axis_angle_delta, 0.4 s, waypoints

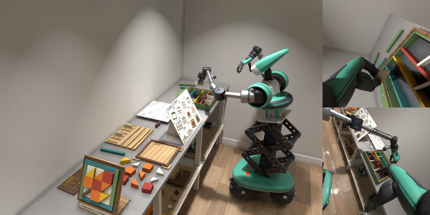R 365 -178 307, -1 0 -100, 61 79 -1, 96, tips 15 -12 123, 21 106 124, 4 106 125, -13 107 122, -28 104 102. L 721 29 174, 48 12 -87, -34 94 -6, 3, tips 15 -37 124, 23 -55 126, 6 -55 125, -10 -43 56, -22 -42 51. Base. Camera -577 2156 1089, 58 -69 -43, -77 -64 0

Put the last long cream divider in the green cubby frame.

right position: 0.0 0.0 0.0; rotation: 0.85 0.52 0.02 0.1; thumb: 0.0 0.0 0.0; index: 0.0 0.0 0.0; middle: 0.0 0.0 0.0; ring: 0.0 0.0 0.0; little: 0.0 0.0 0.0
left position: 3.7 -4.0 -7.6; rotation: 0.29 -0.60 -0.74 8.5; gripper: 0.0; thumb: 0.0 -0.7 -0.2; index: 0.0 0.4 -0.1; middle: 0.0 0.3 -0.2; ring: 0.0 0.0 0.0; little: 0.0 0.0 0.0
base: 0.0 0.0 0.0
